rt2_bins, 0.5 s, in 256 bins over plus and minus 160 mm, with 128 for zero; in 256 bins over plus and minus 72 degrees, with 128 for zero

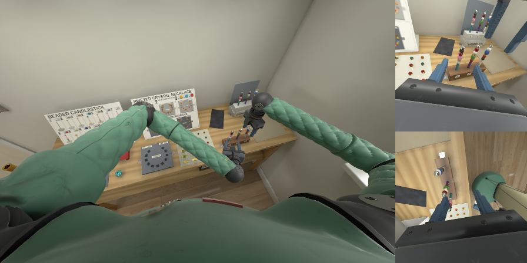R 554 -316 219, -7 0 -100, -95 -29 7, 60. L 500 -223 170, 92 -20 -33, -21 -98 0, 60. Base. Camera 133 -10 847, 56 -2 -83, -4 -100 0

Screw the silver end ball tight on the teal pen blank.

0 124 119 129 129 128 132 117 128 128 129 128 128 128 117 128 128 128
